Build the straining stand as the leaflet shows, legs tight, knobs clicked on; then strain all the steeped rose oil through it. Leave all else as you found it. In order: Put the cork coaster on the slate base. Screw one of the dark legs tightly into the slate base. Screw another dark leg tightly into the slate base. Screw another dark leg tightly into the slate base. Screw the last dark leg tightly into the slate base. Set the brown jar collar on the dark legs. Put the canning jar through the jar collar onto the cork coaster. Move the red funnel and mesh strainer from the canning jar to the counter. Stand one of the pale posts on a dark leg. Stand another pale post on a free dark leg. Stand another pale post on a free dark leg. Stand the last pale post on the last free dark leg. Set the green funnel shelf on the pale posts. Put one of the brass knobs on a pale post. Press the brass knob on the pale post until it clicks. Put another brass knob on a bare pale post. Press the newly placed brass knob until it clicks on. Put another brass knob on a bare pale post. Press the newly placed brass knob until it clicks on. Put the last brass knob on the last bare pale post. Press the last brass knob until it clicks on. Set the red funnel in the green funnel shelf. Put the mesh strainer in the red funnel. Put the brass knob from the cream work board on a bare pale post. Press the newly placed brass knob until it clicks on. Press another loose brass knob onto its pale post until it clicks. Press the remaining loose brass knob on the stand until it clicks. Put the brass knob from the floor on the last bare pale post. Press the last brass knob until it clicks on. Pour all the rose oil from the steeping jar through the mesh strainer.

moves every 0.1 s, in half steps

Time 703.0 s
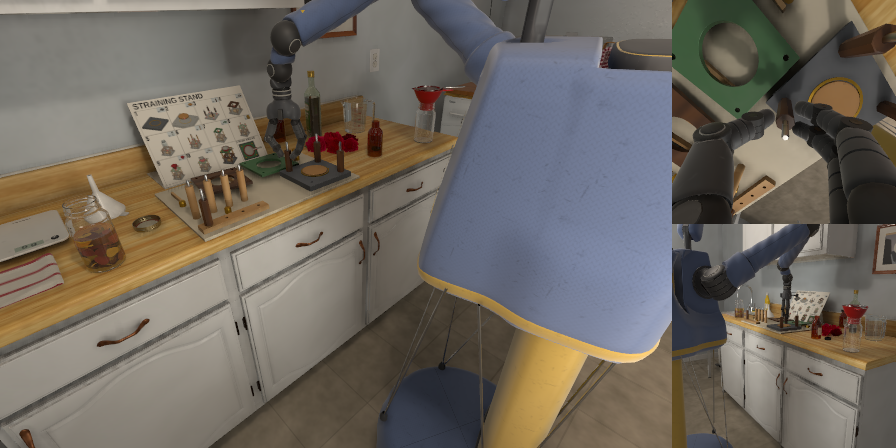C531 R451606536499600500600501500024t500476676i515523678m485523678e548474570

R499496494501398498500
R499496494502398501500e495474474
R501496496502398501500
R504496495500396500500e498474473
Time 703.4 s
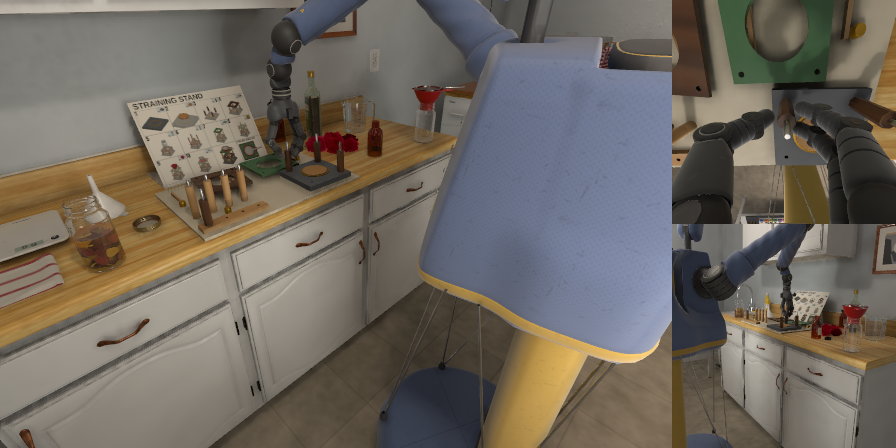C531 R451606535499600501574500567024t500476676i515523678m485523678e547467564

R504498495500396500500
R502498497500398500500
R502498497502398501500e493474470
R502496497502422501500
